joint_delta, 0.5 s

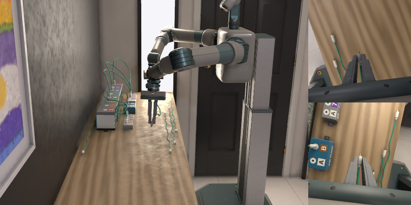R joints 93 44 -114 119 77 -83 -16, 516 -279 128, 1 -23 -97, -100 -6 0, 12. L joints 95 46 -116 119 75 -81 -26, 526 293 128, 4 23 -97, 98 -19 0, 12. Torso joints 781. Base. Camera 538 2252 827, -1 -96 -29, -100 1 1

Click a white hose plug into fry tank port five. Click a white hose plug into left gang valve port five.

R500502499500499501498488 L500498501500501500501488 B502490500
